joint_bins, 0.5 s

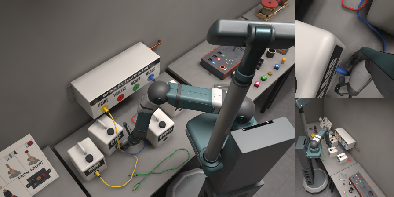R joints -63 77 95 -16 141, 301 501 41, 0 84 -54, 31 -51 -80, 18, tips 17 24 106, 17 70 108, 6 43 74. Torso joints 824. Base. Camera -454 564 1469, 58 -18 -79, -30 -95 0

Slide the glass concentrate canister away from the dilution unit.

132 110 157 117 127 48 128 128 128 128 128 128 128 128 128 128 128 128 128
